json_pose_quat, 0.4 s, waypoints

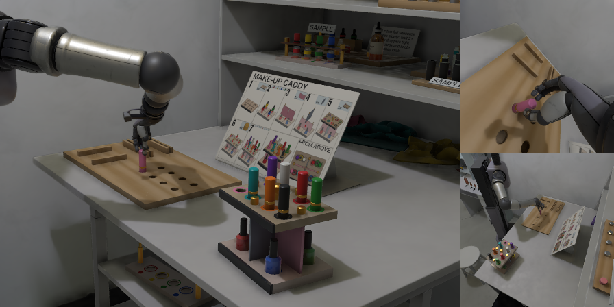R 442 -166 840, 0 0 -100, 56 83 0, 27, tips 13 20 104, 20 60 105, 5 60 105, -8 34 55. Base. Camera -838 -1145 1327, 84 46 -30, 48 -88 2
{"arm": {"position": [0.442, -0.166, 0.840], "rotation": [0.002, -0.292, -0.957, 0.000], "gripper": 0.027, "thumb": [0.013, 0.020, 0.104], "index": [0.020, 0.060, 0.105], "middle": [0.005, 0.060, 0.105], "ring": [-0.008, 0.034, 0.055]}, "base": [0.000, 0.000, 0.000]}

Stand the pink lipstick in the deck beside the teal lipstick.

{"arm": {"position": [0.442, -0.166, 0.830], "gripper": 0.017, "thumb": [0.013, 0.024, 0.104], "index": [0.020, 0.052, 0.105], "middle": [0.005, 0.052, 0.105]}}
